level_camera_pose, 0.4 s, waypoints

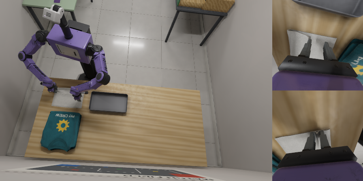R -675 1657 631, 0 100 1, 4 -1 100, 20. L -408 1609 540, 0 100 0, -4 0 -100, 42. Base. Camera 2479, 9 92 37, 100 -10 0
R331914408500600501504499600020 L398902385500600500496500400042 B500500500

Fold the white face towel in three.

R331914408500600500504500600016
